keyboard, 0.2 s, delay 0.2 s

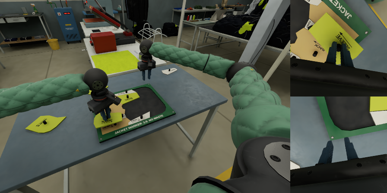R 10 458 762, -1 100 0, -90 -1 -44, 30. L -185 464 409, 0 100 -1, -61 -1 -79, 12. Base. Camera 528, 0 64 77, 100 0 0

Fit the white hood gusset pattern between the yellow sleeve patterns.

R> d34 w38 e2 L> d44 f1 w29 q4 x11
